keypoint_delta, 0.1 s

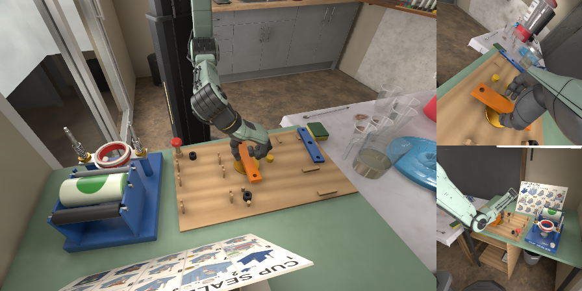R 92 488 465, 0 100 0, 98 0 21, 46, tips 19 24 149, 31 89 150, 8 89 150, -14 48 79. Camera 1328, -1 69 72, 100 1 0

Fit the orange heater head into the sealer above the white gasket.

R500512500508500502492500498t500506500i500496500m500495500r500500499
